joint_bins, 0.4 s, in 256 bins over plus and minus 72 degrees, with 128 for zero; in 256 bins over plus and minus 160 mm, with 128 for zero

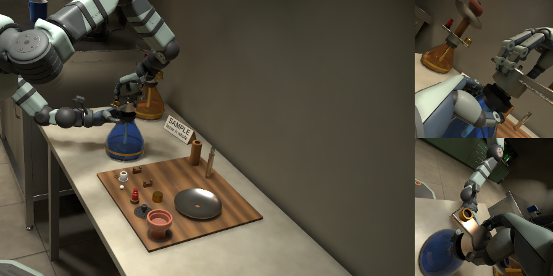R joints 125 8 -29 95 -65 -27 -76, 468 -237 195, 1 0 -100, 9 100 0, 50, tips 12 6 105, 20 68 105, 5 70 106, -9 36 47. L joints 56 -6 53 57 -49 16 -13, 477 -238 125, -1 -100 1, -100 1 -1, 46, tips 16 -4 104, 18 -61 105, 4 -64 105, -10 -72 102. Torso joints 726. Base. Camera -751 -937 834, 84 28 -46, 39 -91 15

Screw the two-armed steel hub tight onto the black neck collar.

128 128 128 128 128 128 128 113 128 128 128 128 128 128 128 128 128 128 128 128 128 128 128 128 128 128 128 98 128 128 128 128 128 128 128 128 128 128 128 128 128 128 128 128
